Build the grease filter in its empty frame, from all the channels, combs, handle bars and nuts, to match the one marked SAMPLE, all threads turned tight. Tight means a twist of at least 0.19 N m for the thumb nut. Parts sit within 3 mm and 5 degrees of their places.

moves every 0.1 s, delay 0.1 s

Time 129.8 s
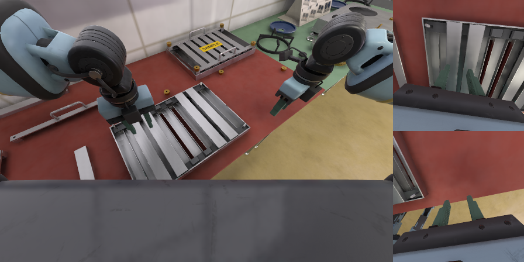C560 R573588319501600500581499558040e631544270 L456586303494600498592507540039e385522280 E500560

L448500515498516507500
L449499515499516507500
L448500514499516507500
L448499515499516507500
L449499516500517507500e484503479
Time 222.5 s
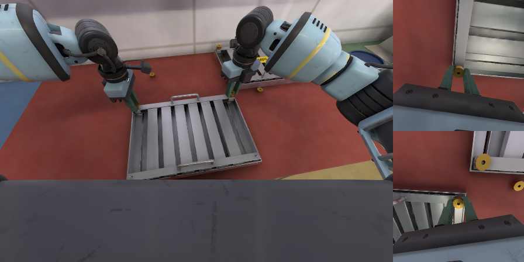C560 R538592344499600501594501534024e597550294 L448594329499600500493499400023e388525282 E500560

R500500498498555501500 L502500499500556499500
R500500498499555500500 L502500499500556499500
R500500498499555500500 L502500499500556499500e499503501
R500500498499555500500 L502500499500556499500
R500500499499555500500 L501500499500555500500
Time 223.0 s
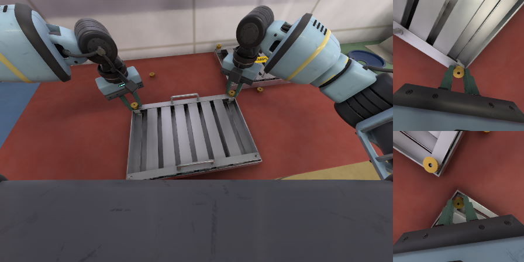C560 R538592344499600502577502437024e597552294 L447593329499600500411499455023e387527282 E500560

R500500499498555500500e498503500 L501500499500555500500e499501500
R500501499498555500500 L501500499500556500500
R500501499499556500500 L501500499500556500500
R500501499499552500510 L501500499500552500510e498502499
R500500499499532500508 L501500499500532500508
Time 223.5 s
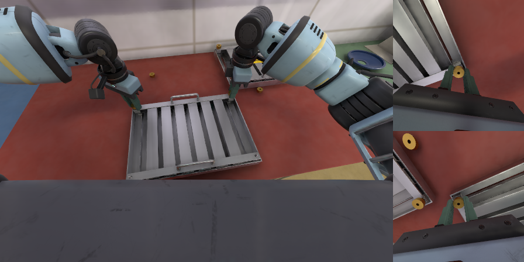C560 R538592344501600502486502401024e596555294 L448593329500600501415499553026e387528282 E500560

R500500500500512500500 L500500499500512500500
hold
R500501500500496500500 L500500500500496500500
R500500500500477500500e502494500 L500500500500476500500
R500500500501456500500 L500500500499456500500
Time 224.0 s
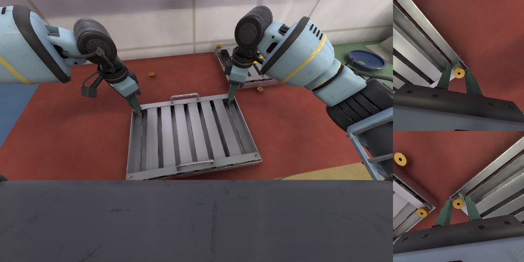C560 R538592343501600502473502404032e595556294 L448593329500600501423499564031e386528282 E500560

R500499500501446500500 L500500500499447500500
R500501499500445500500 L500501500500445500500e500496500
R500500500501445501500 L500500500500444500500
R500500500501445501500e503493500 L500499500500444500500
R499499500501444500500 L500499500500445500500
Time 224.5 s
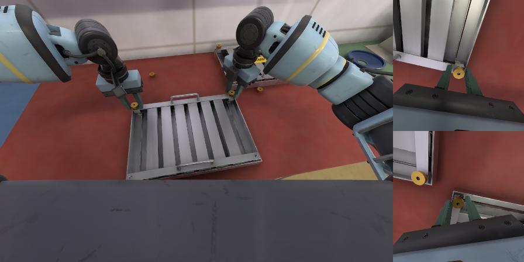C560 R538592343499600502573502432032e597553294 L448593329500600500408500461031e387527282 E500560

R499499500501444500500 L500500500500445500500
R500501500500445500500 L499501500500445500500e501497500
R500500500501445500500 L500500500500444500500
R500500500501445501500e501494501 L501499500500444500500
R500500500501445501500 L500500500500445500500
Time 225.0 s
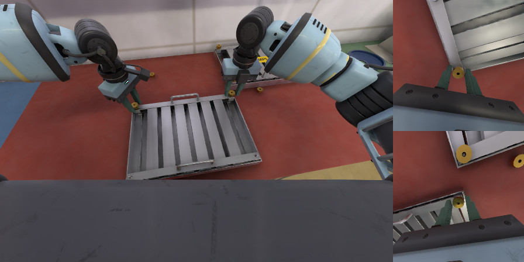C560 R538592343498600500598502518032e597551294 L448593328500600500477500403031e387526282 E500560

R500500500501444500500 L499500500500445500500e500495499
R500499499501444500500 L500500500500445500500
R500499499501445500500 L501500500500445500500
R500501500501445500500 L500501500499444500500e501497500
R500500500501445500500 L500500500500444500500
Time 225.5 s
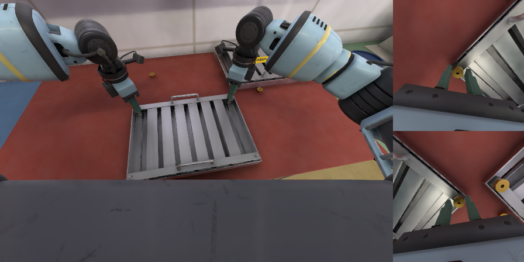C560 R538592343499600499534502594032e597549295 L448594329501600499571499430031e387524282 E500560

R500500500501445500500e500494501 L500499500500445500500
R500500500501444500500 L500500500500445500500e502494500
R501500500501444500500 L500500500500445500500
R500500500500445501500 L500500500500445500500
R500500500500445501500 L500500500499445500500
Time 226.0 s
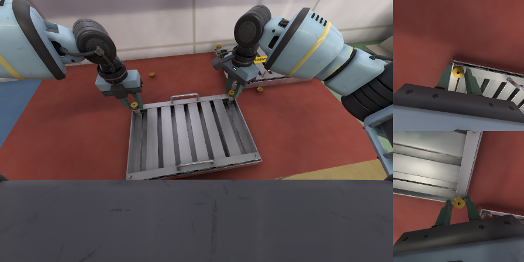C560 R538592343501600499437502577032e597547295 L448593329501600500597499526031e388521282 E500560

R500500500501445500500e501495500 L500500500499444500500e503493501
R501500500502445500500 L500500500500444500500
R501500501501445501500 L500500500500445500500
R500500501501444501500 L500500500499445500500
R499500500501444500500e501496500 L500500500499445500500e504493501
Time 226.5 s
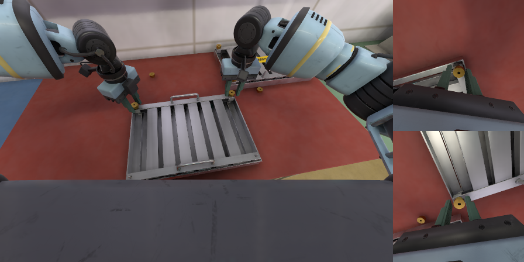C560 R538592344502600500401502486032e597546295 L448593329501600501527499596031e388519282 E500560

R500500500501448500500 L500500500500448501500
R500499500500468500500 L500499500500467501500
R500500500500489500500
hold
R500500500500500500484 L500500500500500499484
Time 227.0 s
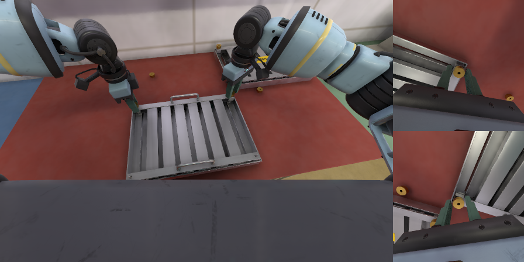C560 R538592344502600501427502432032e597545295 L448593329500600501468499595031e390517282 E500560

hold
hold
hold
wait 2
R500500500500523500500 L500500499500523500500
R500501500499546500500e499500500 L500501499500547500500
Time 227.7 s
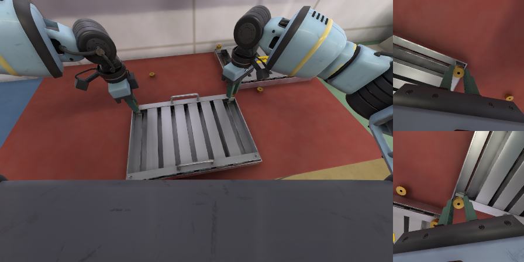C560 R538592343502600501427502432024e597545295 L448593329501600501468499595024e389517281 E500560

R500501500499555500500 L501500499500555500500
R500501500499555500500 L501500499500556500500
R500500500499555500500 L501500499500556500500e499503500
R501501500499555500500 L501500500500556500500
R501501500499556499500e500501500 L501501500501556500500
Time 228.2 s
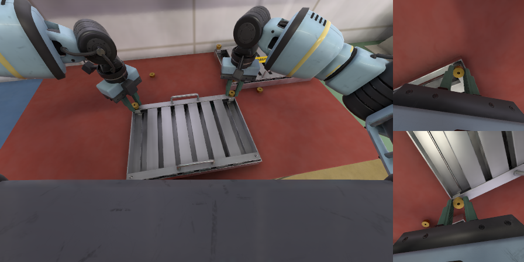C560 R538592343502600499402502520024e597546295 L448593329501600500558500581024e388520282 E500560

R501501500499556499500 L501501500501556500500
R501500499498555499500 L501500500500556499500e500504501
R501500499498555499500 L501500500500556499500
R501500499498556499500 L501500500500556499500
R501501499498556499500 L501500500500556499500e499503500
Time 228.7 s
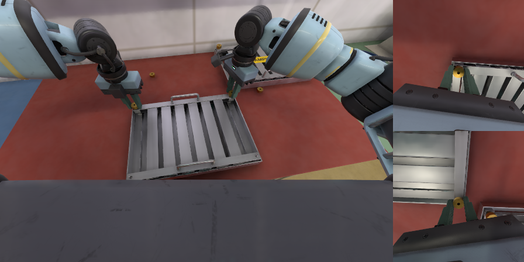C560 R538592343500600499467501594024e597547295 L448593329500600499600500491024e388522282 E500560

R501501499498555500500 L501500500500555499500
R501501499498555500500 L501500500500555499500
R501501498498555500500e501502500 L501500500500555499500
R501500498497555500500 L501500500500556499500e500502500
R501500498497555500500 L501500499500556499500
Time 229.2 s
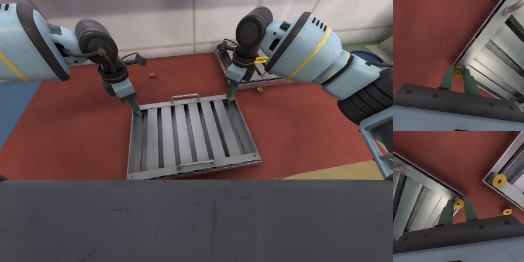C560 R538592344498600501564501577024e598549294 L448594329500600499544500410024e388525282 E500560

R500500499498556500500 L501500499500555499500
R500500500499556500500 L501500499500555499500
R500500500499556500500e499503500 L502500499500556499500e500502500
R500500500499556500500 L501501499500556500500
R500500500499557500500 L500500500500556500500
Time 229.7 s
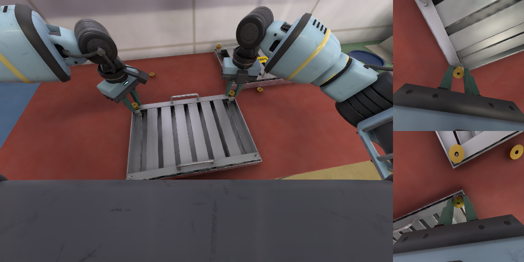C560 R538592344499600501599501485025e597551294 L448593329500600500445500416024e387526282 E500560

R501501500499556501500e501504499 L500500500500557500500e500502500
R501501501500556501500 L500500501500557500500
R501501500499556500500 L500500501500556500500
R501501500499556500500 L500500501500556500500e499503500
R502501500499557500500e499504500 L501500500501556500500
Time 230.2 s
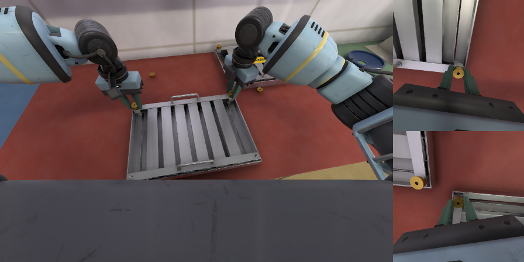C560 R538592344500600502538502407025e596554294 L448594329500600500400500504025e387528282 E500560

R501501499500553500510 L501500499501552500510
R500501499500533499507 L501500500500534500507
R500500500500512500500
R500499501500503500500 L500500500500502500500
R500500500 L500500500
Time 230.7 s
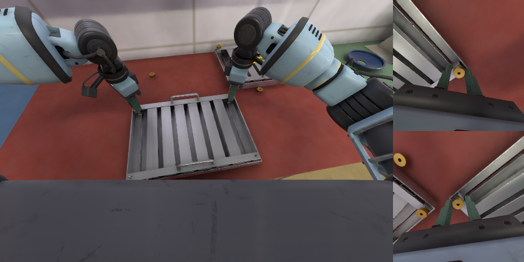C560 R538592344501600502468502405032e595555294 L448593329500600500427500568032e386529282 E500560

hold
hold
hold
L500500500500477500500
L500500500500454500500e502496501
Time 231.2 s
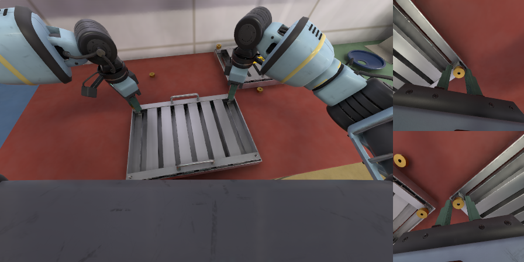C560 R538592344501600502467502406032e595555294 L448593329500600501424500565032e386529282 E500560

L500500500500445500500
L500500500500444500500
L500501499499444500500e501497501
L500500500500444500500
L500500500500444500500
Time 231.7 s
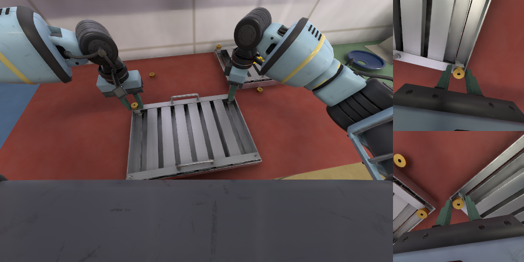C560 R538593344501600502467502406032e595555294 L448594329500600500405500469032e387527282 E500560

L499500500500444500500e501497501
L499500500500444500500
L500499500500444500500
Re500502500 L500500500500444500500e501496500
L500500500500444500500
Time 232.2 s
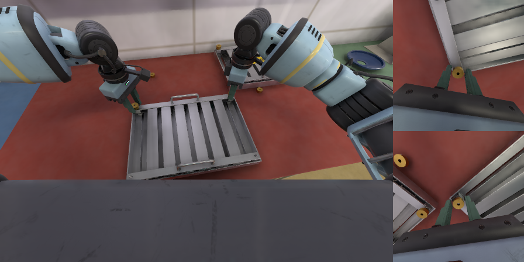C560 R538593344501600502467502406032e595556294 L448594329500600499479499402032e387527282 E500560

L501500500500444500500
L500500500500444500500e501497500
L500500500500443500500
L500500500500443500500e501493499
L500500500500444500500
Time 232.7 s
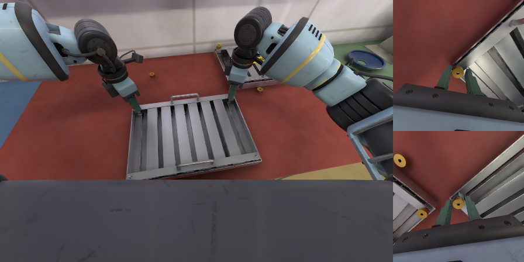C560 R538592344501600502467502406032e595556294 L448593329500600500575499433032e387524282 E500560

L500499500500445500500
L500500500500444500500
L500501500499444500500e501496500
L500500500500444500500
L500499500500444500500
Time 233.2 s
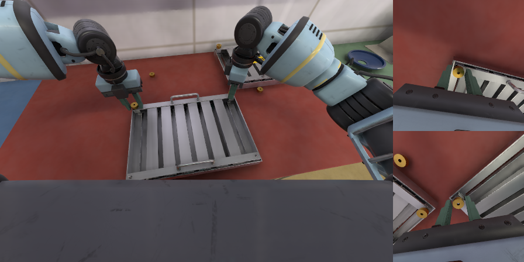C560 R538592344501600502467502406032e595556294 L448593329501600500595499531032e388522282 E500560

L500501500499444500500e502494500
L500500500500448500500
L501500500500467500500
L500500500500488500500
hold
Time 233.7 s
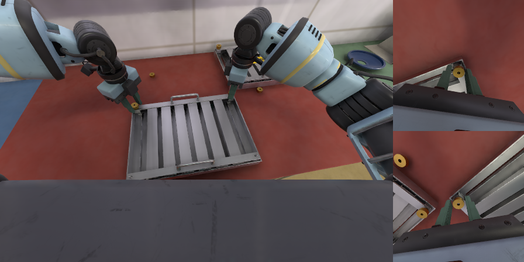C560 R538593344501600502467502406032e595556294 L448594329501600501543499590032e388520282 E500560

L500500500500500500484
hold
hold
hold
L500500500500504500500
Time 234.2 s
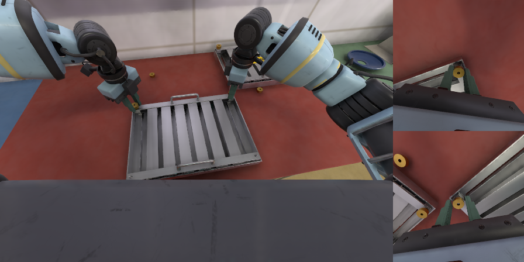C560 R538593344501600502467502406032e595556294 L448594329501600501542499591024e388520282 E500560

L500500500500524500500
L500500500500545500500
L500500500500554500500e499503500
L500500500500556500500
L501500500501557500500
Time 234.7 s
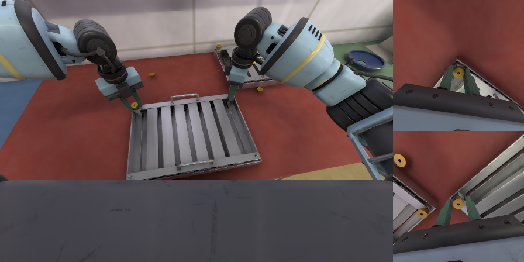C560 R538592344501600502467502406032e595556294 L448594329501600500588500548025e388521282 E500560

L500500501501557499500e499503500
L501500501501557499500
L501500500500557500500
L501500499500557499500
L501500500500558499500e499504500
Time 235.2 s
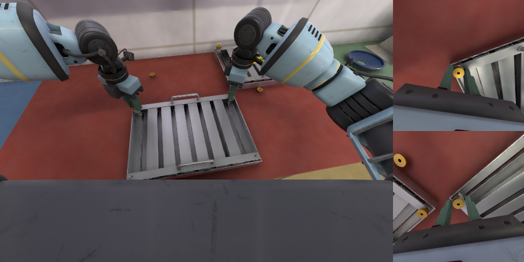C560 R538593344501600502467502406032e595556294 L448594329500600499585500448025e388524282 E500560

L501500500500557499500
L501500499500557499500
L501500499500557500500e500501500
L500500499500557500500
L500500499499557500500
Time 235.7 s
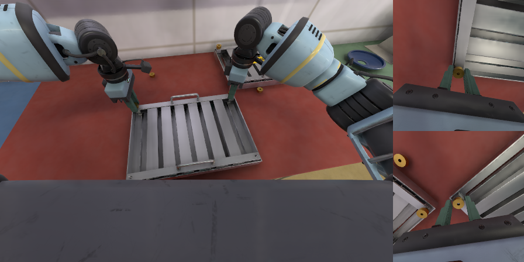C560 R538592344501600502467502406032e595556294 L448593329500600500497500400025e387525282 E500560

L500500499499557500500
L500500500500557500500e500502501
L500500500500557500500
L500500501500556500500
L500500501500557500500e499500500
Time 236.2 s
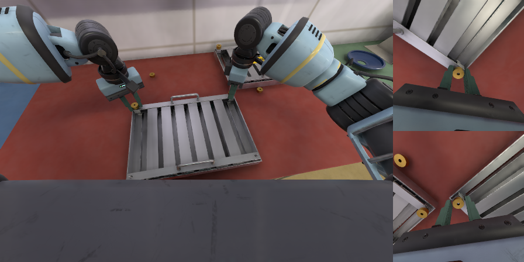C560 R538592344501600502467502406032e595556294 L448594329500600500412500453025e387527282 E500560

L500500501500557500500
L501500500500557500500
L501500500500557500500
L501500500500553500510e501501501
L501500500500534500506
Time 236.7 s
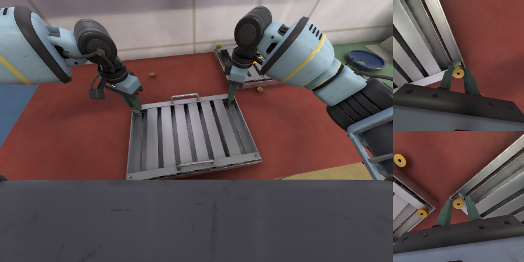C560 R538592344501600502467502406032e595556294 L448593329500600500415500552025e386529282 E500560

L501500500500513500500
hold
hold
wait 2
L500500500500500500503
hold
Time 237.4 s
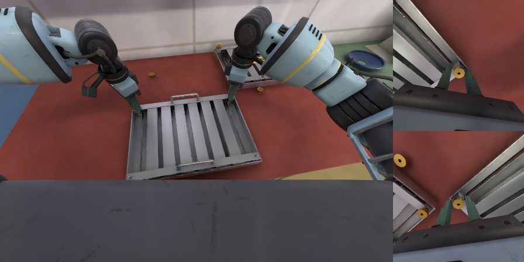C560 R538592344501600502467502406032e595556294 L448593329500600500427500568031e386528282 E500560

hold
hold
hold
R500490500500499500500 L500491500
R501480501500496500500 L500481501500497500500
R504475505500483500500e500482503 L498475507500485500500
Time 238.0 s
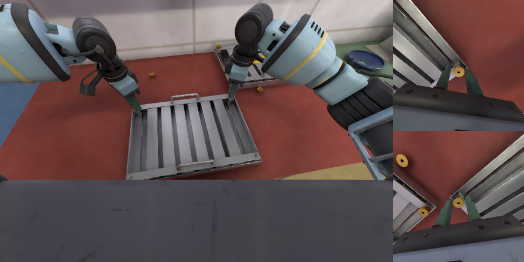C560 R538589344501600502468502405032e595555294 L448591329500600500427500568034e386528282 E500560

R508478510500468500503e503473503 L495476514500471500500
R511484513500459500500e504475502 L494483518500462499500
R512492513500456500500e502486501 L494492519499458499500
R512497513500455500500e500493501 L494497520499457500500
R512499514500455500500e499494501 L494499521500456500500
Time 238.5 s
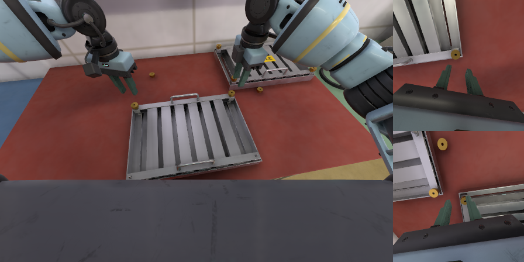C560 R543581349501600501533501405035e596545296 L445582337501600500401501513034e388524283 E500560

R512500514500455499500e498495501 L493501521500456499500
R511500514501455499500e498495501 L493500520500457499500
R511500514501455500500e498495501 L493501520500457499500
R512499514500455500500e497495501 L494500521501456499500
R512499513500455499500e496494502 L494500520500456500500
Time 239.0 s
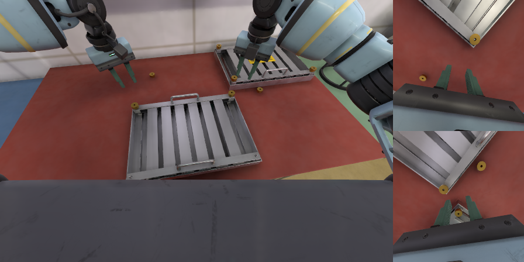C560 R549581357501600501592500461035e595542296 L442582348502600500423502437034e393523286 E500560

R511500513500454499500e495494502 L493500520500457500500
R511500514501454500500 L493500521501457500500
R512500514501455500500 L493500521501456500503
R512500513501457499500 L494500520501456500500
R511499512500459499503 L493500520501457500500e515497508
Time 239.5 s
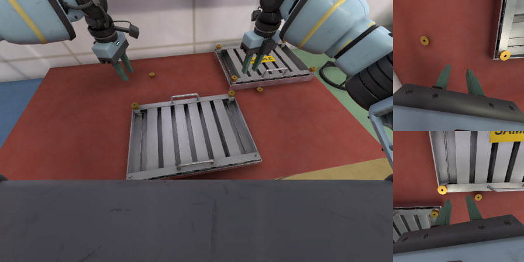C560 R556581364501600501590499543035e593540297 L438582359502600502494502400037e399523290 E500560

R508500509500468500500 L493501521501457500500
R505500506500479500500 L493502521502457500500
R503500503501489500500 L493511518501459500500
L494519516501464500500
L497522510501478500500
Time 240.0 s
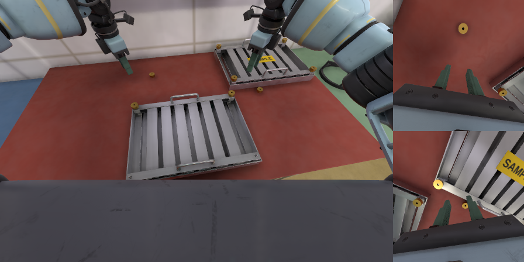C560 R559580367501600501564498577038e591538298 L435585369499600504566503425037e407524294 E500560

L499519505501492500500
L499511501
L500503500500500500500
hold
hold
B500500499
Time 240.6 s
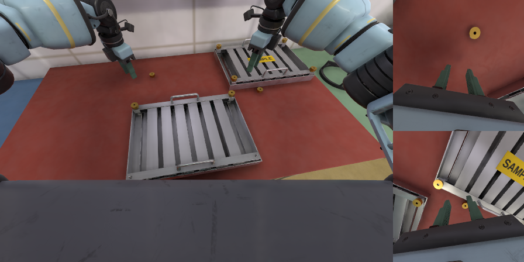C560 R559580367501600501564498577038e591538298 L434592371499600504576504435037e410528296 E500560

B501505491
B503513477
R499500501 L499501500 B505521462
B506526454
B506526455
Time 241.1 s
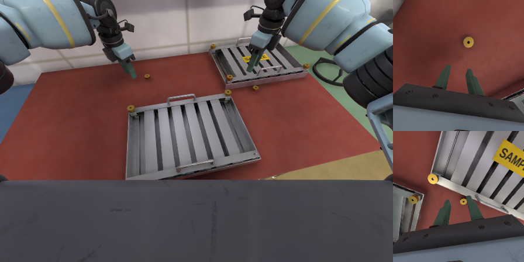C560 R559580367501600501564498577038e591539298 L434591371499600504576504435037e410528296 E500560

B505521463
B503513476
hold
hold
hold
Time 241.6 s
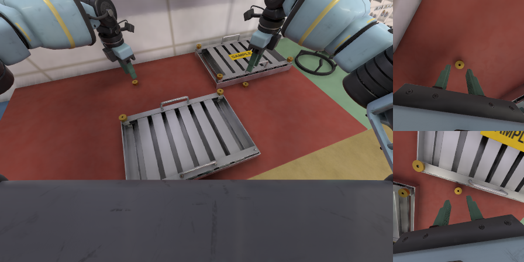C560 R559580367501600501564498577038e591538297 L434592371499600504576503435037e411528296 E500560

hold
hold
R500506500 L499501501
R500512500 L499500502
R500519500
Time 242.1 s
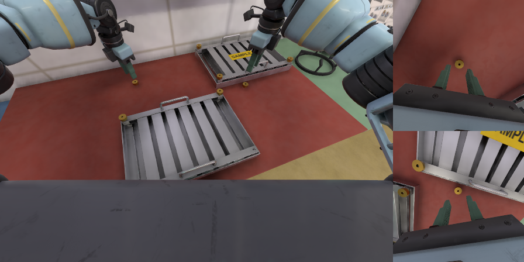C560 R559581367501600501564498577038e591539298 L434592371499600504576504435037e410529296 E500560

R499522501
R500520501
R500514500
R500507500
hold
